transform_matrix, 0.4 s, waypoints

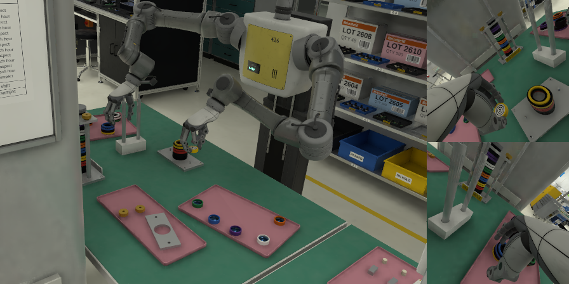R 564 -337 67, 0 0 -100, 100 -10 0, 60, tips 12 12 134, 26 88 136, 6 89 136, -11 43 71. L 537 53 97, 0 0 -100, -99 17 0, 27, tips 15 -28 134, 26 -71 135, 6 -71 135, -11 -47 60. Base. Camera 1483 1000 755, -67 -61 -43, -70 71 9
right matrix: 0.097 0.995 -0.004 0.564 0.995 -0.097 0.005 -0.337 0.005 -0.004 -1.000 0.067; gripper: 0.060; thumb: 0.012 0.012 0.134; index: 0.026 0.088 0.136; middle: 0.006 0.089 0.136; ring: -0.011 0.043 0.071
left matrix: -0.173 -0.985 0.001 0.537 -0.985 0.173 -0.002 0.053 0.001 -0.002 -1.000 0.097; gripper: 0.027; thumb: 0.015 -0.028 0.134; index: 0.026 -0.071 0.135; middle: 0.006 -0.071 0.135; ring: -0.011 -0.047 0.060
base: 0.000 0.000 0.000

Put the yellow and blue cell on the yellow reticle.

right matrix: 0.131 0.991 0.001 0.597 0.991 -0.131 0.002 -0.376 0.002 0.001 -1.000 0.062; ring: -0.011 0.044 0.070
left matrix: -0.174 -0.985 -0.001 0.516 -0.985 0.174 -0.002 -0.025 0.002 0.000 -1.000 0.107; gripper: 0.012; thumb: 0.015 -0.042 0.130; index: 0.025 -0.063 0.134; middle: 0.006 -0.066 0.133; ring: -0.011 -0.046 0.061
